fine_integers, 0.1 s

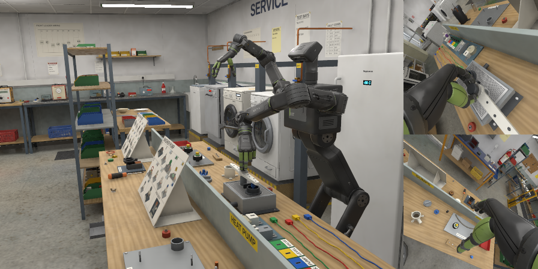R 380 -313 535, 0 0 -100, 100 0 0, 96, tips 15 -12 123, 21 106 124, 4 106 125, -13 107 122, -28 104 102. L 500 198 151, -1 0 -100, -33 -94 1, 23, tips 15 -28 124, 24 -67 125, 6 -67 125, -10 -40 63, -21 -39 57. Base. Camera 1106 1557 600, -29 -94 -20, -95 30 -3
38021,-31342,53534,-22185,-22199,-35,9600,1494,-1204,12306,2111,10566,12424,395,10633,12532,-1254,10669,12163,-2815,10436,10223,49981,19820,15089,30911,-5277,-103,2333,1530,-2825,12408,2388,-6661,12492,640,-6656,12478,-997,-3956,6324,-2095,-3904,5701,0,0,0

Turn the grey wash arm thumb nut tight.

38023,-31250,53542,-22191,-22208,-7,9600,1492,-1200,12307,2113,10562,12425,393,10631,12533,-1256,10666,12164,-2816,10434,10224,49994,19933,15109,28993,-12121,-21,879,1631,-4917,11727,2280,-5754,12240,624,-5740,12187,-1001,-3961,6108,-2008,-4004,5452,7,8,-1
